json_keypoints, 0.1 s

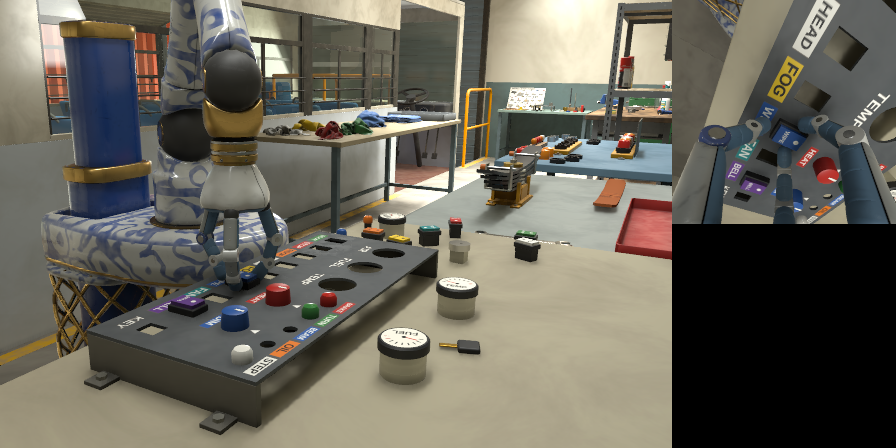R 372 -257 64, 1 -1 -100, 100 -1 1, 36, tips 0 -26 146, 23 14 146, -22 14 146. Base. Camera 847 -855 322, -46 85 -24, 88 48 1
{"arm": {"points": [371.3, -255.2, 184.0, 344.3, -256.2, 63.8, 400.4, -256.8, 64.3], "thumb": [0.0, -25.6, 146.3], "index": [22.8, 13.7, 146.3], "middle": [-22.3, 13.5, 146.4]}, "base": [0.0, 0.0, 0.000]}

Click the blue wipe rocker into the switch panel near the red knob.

{"arm": {"points": [371.4, -255.2, 189.8, 343.8, -256.2, 69.6, 401.0, -256.8, 70.1], "thumb": [0.0, -26.3, 146.3], "index": [23.0, 13.7, 146.3], "middle": [-22.4, 13.5, 146.4]}, "base": [0.1, -0.1, 0.000]}
